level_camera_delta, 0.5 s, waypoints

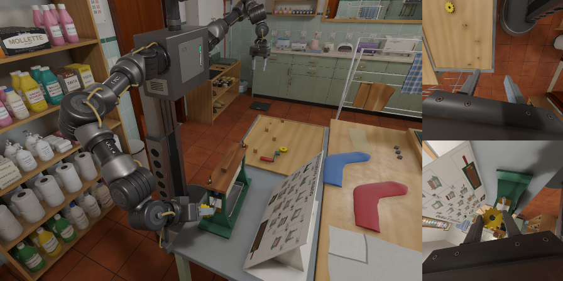R -40 574 463, 60 60 52, -79 50 34, 42. L 271 382 1347, 0 100 0, -79 0 61, 54. Base. Camera 1614, -1 55 83, 100 3 0

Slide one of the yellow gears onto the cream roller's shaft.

R509581522499501500494 L500500500 B500500499
